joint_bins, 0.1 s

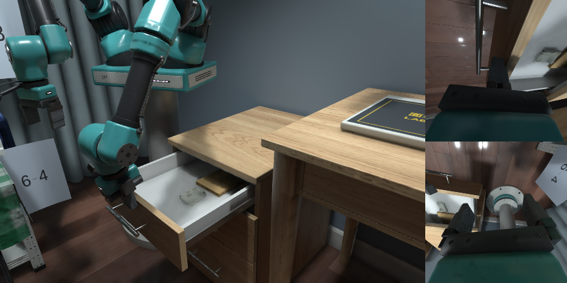R joints -24 60 107 -42 28 64, 585 20 751, 0 0 -100, 0 -100 0, 94. L joints 19 72 76 138 -43 86, 609 309 568, -20 9 -98, -91 35 22, 0. Camera 1087 784 1011, -83 -39 -40, -42 91 -3

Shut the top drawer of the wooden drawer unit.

128 128 128 128 128 128 255 131 124 138 121 133 133 1
